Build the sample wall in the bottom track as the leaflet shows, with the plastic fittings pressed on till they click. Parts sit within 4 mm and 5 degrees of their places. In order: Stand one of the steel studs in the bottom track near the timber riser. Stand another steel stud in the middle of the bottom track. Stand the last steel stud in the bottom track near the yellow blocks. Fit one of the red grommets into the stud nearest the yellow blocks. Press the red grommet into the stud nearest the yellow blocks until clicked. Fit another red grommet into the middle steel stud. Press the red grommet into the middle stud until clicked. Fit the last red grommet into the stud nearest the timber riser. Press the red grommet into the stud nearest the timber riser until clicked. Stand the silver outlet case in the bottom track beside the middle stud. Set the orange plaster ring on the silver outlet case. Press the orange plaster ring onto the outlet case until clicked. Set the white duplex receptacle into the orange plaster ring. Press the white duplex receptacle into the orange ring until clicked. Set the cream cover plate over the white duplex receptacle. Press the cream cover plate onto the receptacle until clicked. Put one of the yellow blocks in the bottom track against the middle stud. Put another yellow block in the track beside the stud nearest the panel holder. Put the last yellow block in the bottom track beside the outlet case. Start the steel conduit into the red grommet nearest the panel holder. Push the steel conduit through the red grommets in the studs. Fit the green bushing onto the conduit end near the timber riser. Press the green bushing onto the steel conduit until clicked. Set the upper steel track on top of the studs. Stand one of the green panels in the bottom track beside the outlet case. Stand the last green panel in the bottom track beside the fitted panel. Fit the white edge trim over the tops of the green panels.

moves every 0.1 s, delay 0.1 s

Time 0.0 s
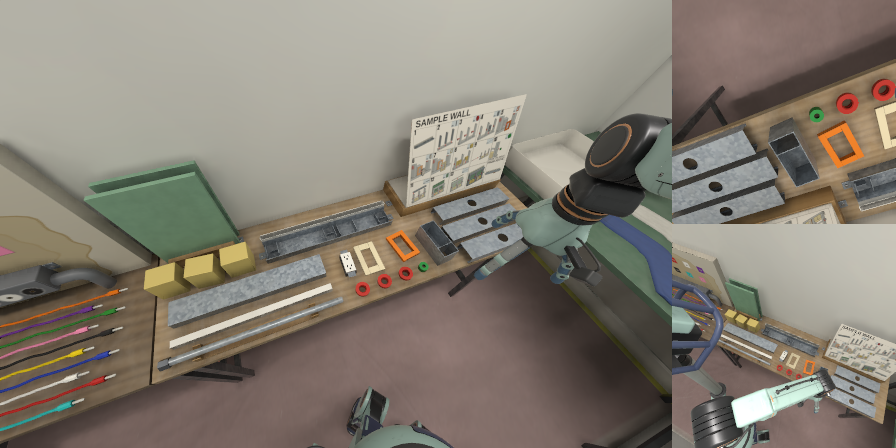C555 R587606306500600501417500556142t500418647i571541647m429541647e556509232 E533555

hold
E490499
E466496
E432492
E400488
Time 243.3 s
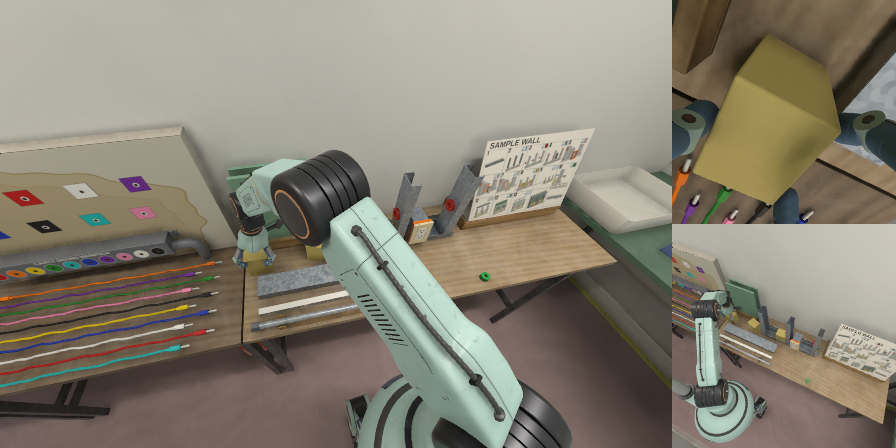C550 R434668358482598497518500402069t500447647i531519646m468520646e495555310 E488550

Rt500512499
Ri496495499m504494499
R500497500t500511499i497494499
R500486499i497493499m503493499
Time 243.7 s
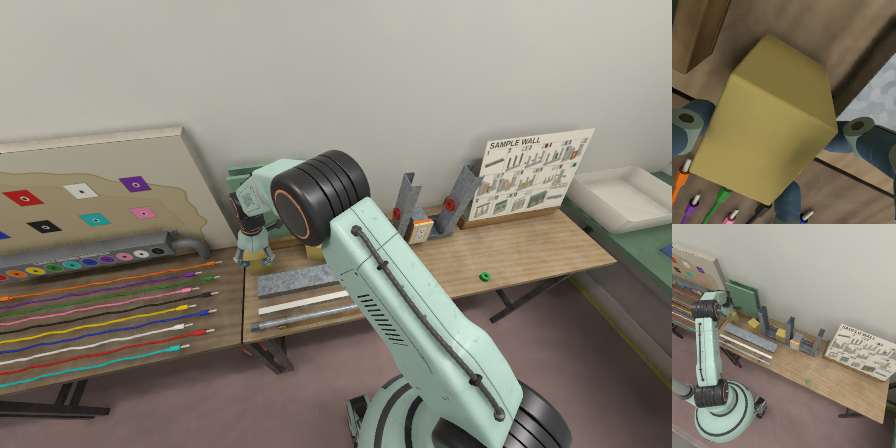C550 R434668358482598497518500402061t500446646i525518645m475518645e495555310 E488550

R502474497499501500500
R507468493498507499500i498492499m503492499
R515471487496516498500
R526475478492531496500i498492498m502491498
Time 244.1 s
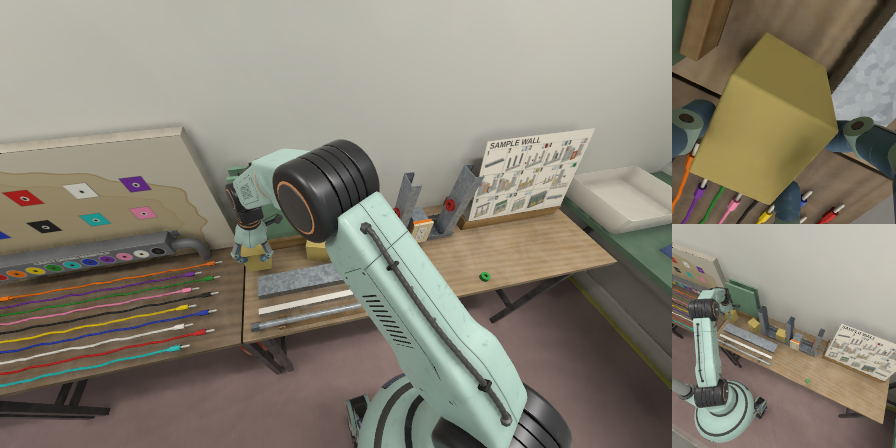C550 R436657356483598497510498401061t500446646i526517645m474518646e499546306 E488550

R536480471489544495500
R540483470488550495500
R539484472489551494500
R537485474489551494500t500512500i499492499m501492499
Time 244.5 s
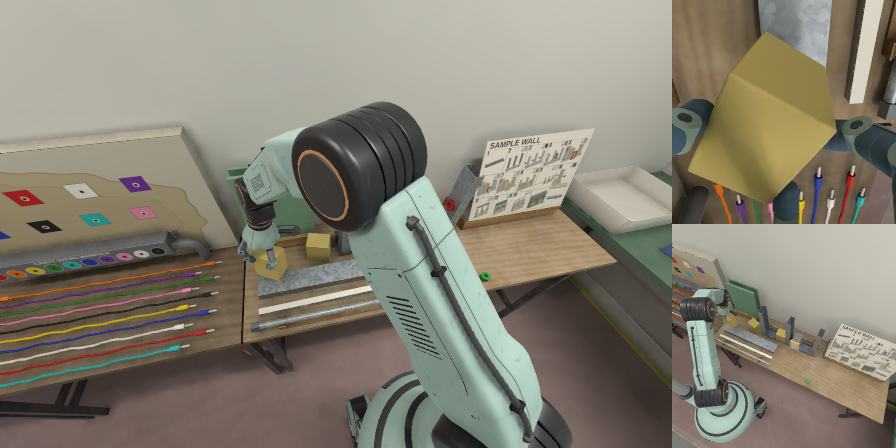C550 R449649346484598492457486411061t500445646i525516645m474516645e506535300 E488550

R536486476490552494500
R535488479491551494500
R533488482491551494500
R532489484491552494500
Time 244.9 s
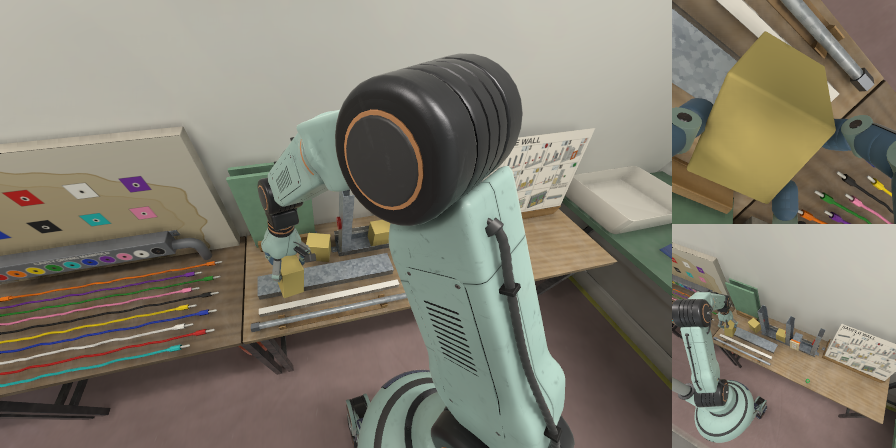C550 R466642334485598490404483479061t500445646i526516645m474516646e520522291 E488550

R531490486491551495500
R530491488492552495500
R529493491492551495500
R527494494492552495500
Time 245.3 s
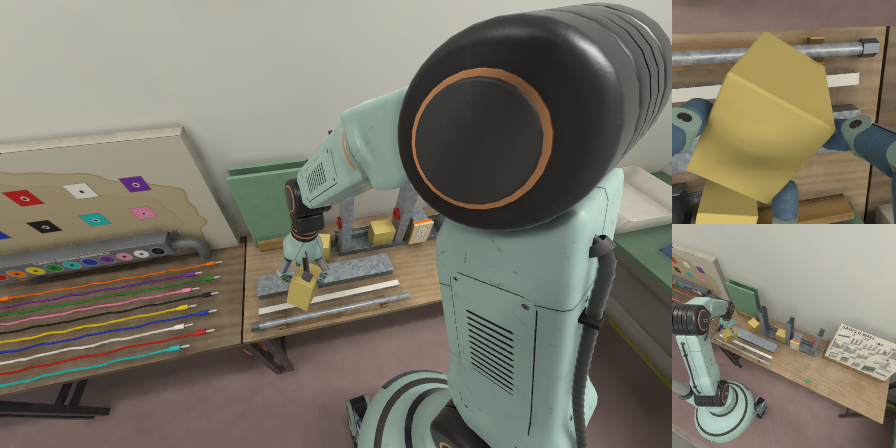C550 R479638328483598490416491554061t500445646i526516645m474516646e528516284 E488550

R527495496492552495500
R527496497492552496500
R527497499492552496500i500492499
R526499502492552496500
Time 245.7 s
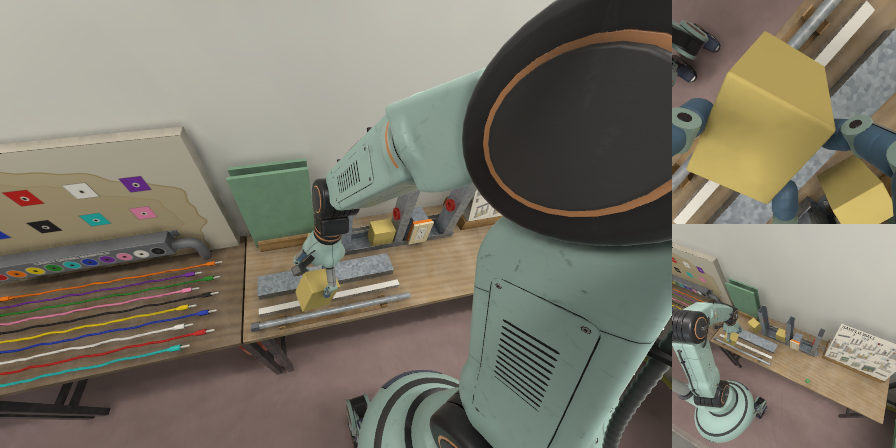C550 R490636326481598491469502595061t500445646i526516645m474516646e534513280 E488550

R525500504492552497500
R525502506492552497500
R525503508492551497500
R525505509492552497500
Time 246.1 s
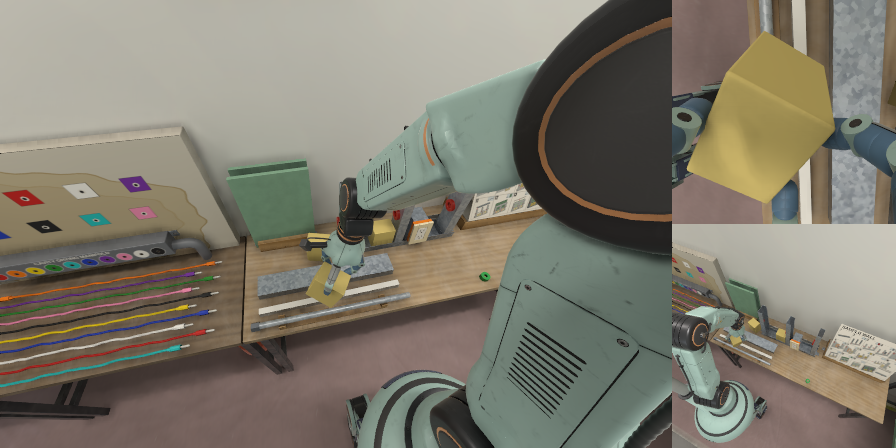C550 R502636328479598495554515583061t500445646i526515645m474516646e539511278 E488550

R523506511492551497500
R524508514491552498500
R524510517491552498500
R523513519491551498500
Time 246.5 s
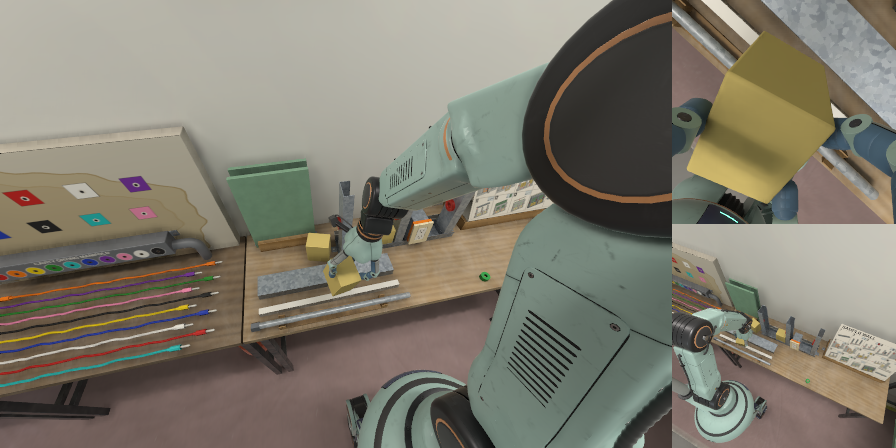C550 R513639334479598498596521519061t500445646i526515645m474516646e541512281 E488550

R522516522491551498500
R521519527491552498500
R520521531492551499500
R518523534493547499500
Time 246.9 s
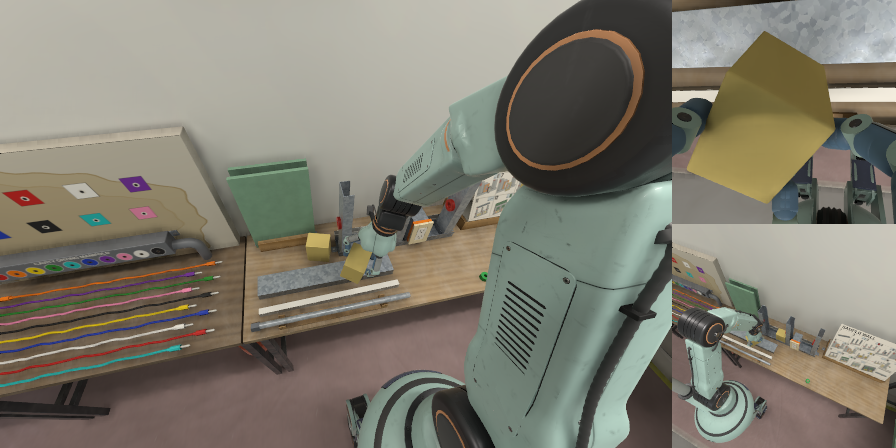C550 R523647344480598500581516444061t500445646i526515645m474516646e543518293 E488550

R516524534493542499500
R511520528495531500500
R506513519498519500500
R503505509500509499500
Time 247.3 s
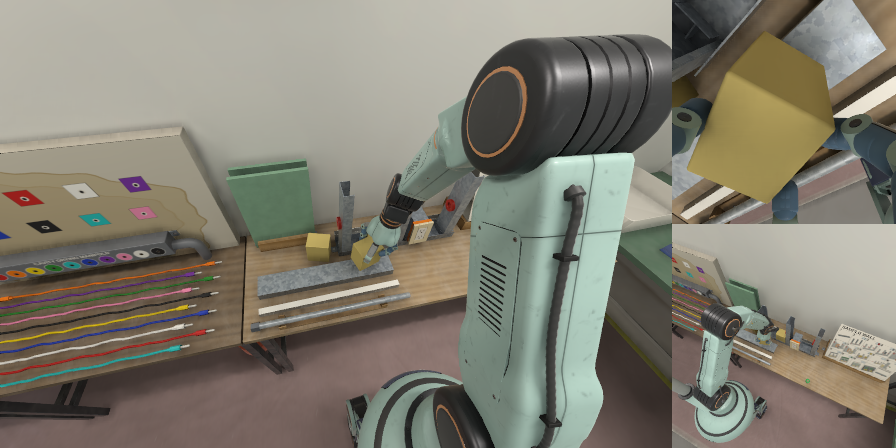C550 R529656357480598501540509409061t500445646i526515645m474516646e544525305 E488550

R501501502
R499500500501500500500
R499500500
hold
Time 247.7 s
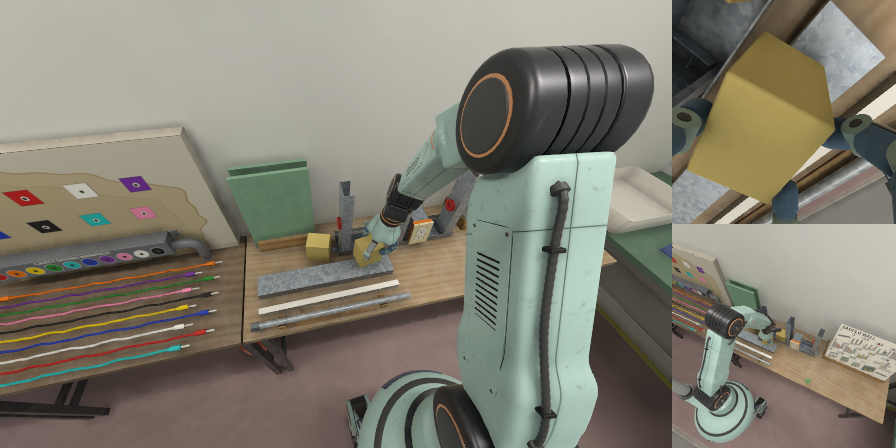C550 R529657359481598502535509407061t500445646i526515645m474516646e544525305 E488550

R500500501
R499501507502501500500
R498502513503502500500
R498502515502503500500
